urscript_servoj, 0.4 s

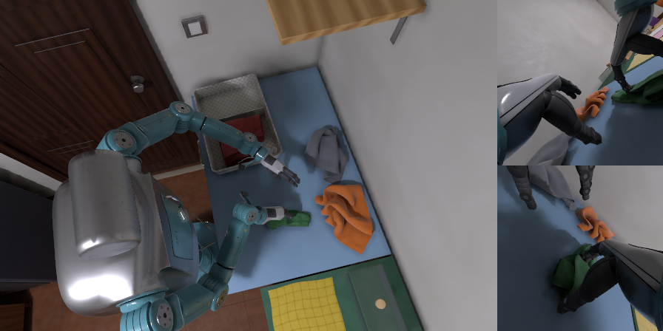R joints 22 -1 -46 90 -20 -84 58, 454 -18 829, 0 0 -100, 98 -21 0, 96, tips 15 -11 123, 21 104 125, 4 106 125. L joints 47 38 -73 75 -6 18 58, 549 94 887, 38 -52 -77, -44 63 -64, 90, tips 15 6 124, 21 -99 126, 4 -99 125. Torso joints 369. Base. Camera 358 -256 2044, 5 37 -93, 95 -32 -7
servoj([0.3885, -0.0208, -0.8109, 1.5779, -0.3415, -1.4624, 1.0183]) # right
rq_move(0) # right
set_thumb([0.015, -0.011, 0.123]) # right
set_index([0.021, 0.104, 0.125]) # right
set_middle([0.004, 0.106, 0.125]) # right
servoj([0.8254, 0.6644, -1.2689, 1.3120, -0.1119, 0.3173, 1.0168]) # left
rq_move(16) # left
set_thumb([0.015, 0.006, 0.124]) # left
set_index([0.021, -0.099, 0.126]) # left
set_middle([0.004, -0.099, 0.125]) # left
set_torso([0.369])
set_base([0.000, 0.000, 0.0000])

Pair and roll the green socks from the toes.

servoj([0.3798, -0.0207, -0.8157, 1.5815, -0.3483, -1.4617, 1.0235]) # right
rq_move(86) # right
set_thumb([0.015, 0.010, 0.125]) # right
set_index([0.021, 0.088, 0.125]) # right
set_middle([0.005, 0.086, 0.125]) # right
set_index([0.021, -0.100, 0.125]) # left
